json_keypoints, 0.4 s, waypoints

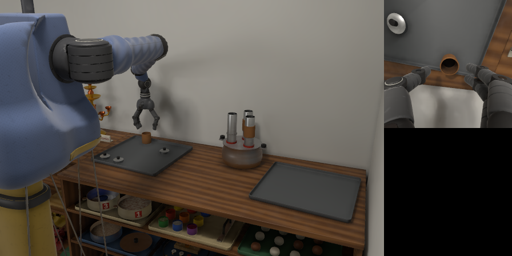R 928 151 111, 0 0 -100, -13 99 0, 80, tips 0 -52 177, 15 50 178, -15 51 178. Base. Camera -837 -1066 823, 84 43 -32, 46 -89 -1
{"arm": {"points": [928.3, 151.3, 230.8, 934.8, 101.9, 110.8, 922.1, 200.9, 110.9], "thumb": [0.0, -51.8, 177.0], "index": [15.2, 50.3, 177.9], "middle": [-15.2, 50.9, 177.9]}, "base": [0.0, 0.0, 0.000]}

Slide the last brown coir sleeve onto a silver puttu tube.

{"arm": {"points": [926.7, 156.7, 208.9, 933.9, 108.1, 88.8, 921.1, 206.1, 89.0], "thumb": [0.0, -52.1, 177.0], "index": [15.2, 50.2, 178.0], "middle": [-15.2, 51.0, 177.8]}, "base": [0.4, 0.4, 0.001]}
